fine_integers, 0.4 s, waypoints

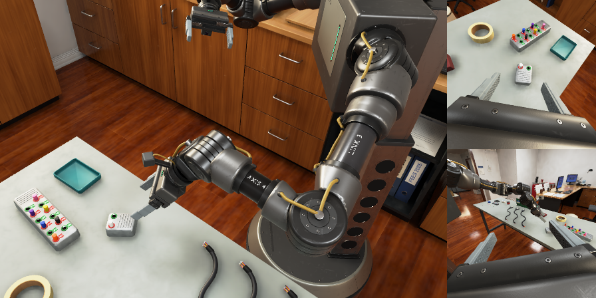R 460 -43 341, -8 98 -18, 97 12 21, 110. L 605 389 136, 70 2 -71, -4 -100 -6, 86. Camera 417 975 864, -1 -73 -68, -100 -2 3
46028,-4267,34065,-11518,-15462,-12037,11000,60481,38944,13591,-28723,845,-11709,8600

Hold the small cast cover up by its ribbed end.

46004,-4267,34076,-11504,-15459,-12035,11000,63889,37559,6912,-29406,-330,-10724,8600
